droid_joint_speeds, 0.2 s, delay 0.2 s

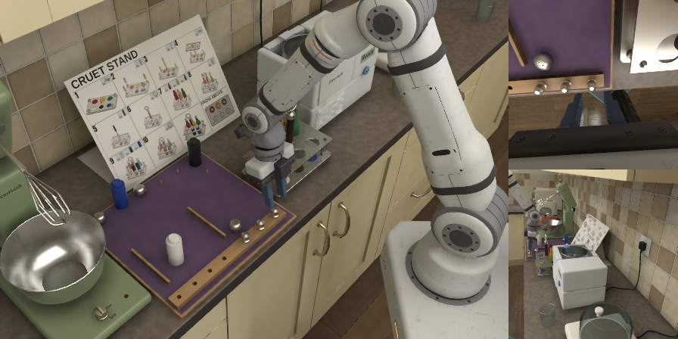R joints 31 26 122 3 43 8, 400 -199 84, -15 13 -98, -66 -75 0, 32. Torso joints 580. Base. Camera 449 650 1011, 0 -71 -70, -100 -1 1

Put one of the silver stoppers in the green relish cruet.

[0.00, 0.01, -0.01, 0.00, 0.00, 0.00, 0.70, 0.000, 0.000, 0.000, 0.00]
